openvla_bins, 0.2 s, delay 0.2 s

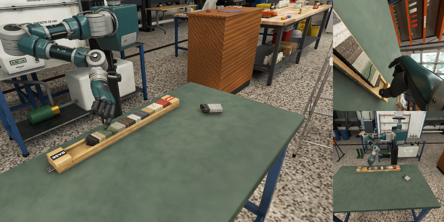R -239 36 788, -36 93 5, 74 32 -59, 49, tips 15 3 124, 15 90 125, 6 44 74, -10 41 65, -21 39 59. Base. Camera 504, -3 -87 -49

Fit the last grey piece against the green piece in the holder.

151 122 136 126 104 114 130 128 128 128 128 128 128 128 128 128 128 128 128 128 128 128 128 128 128
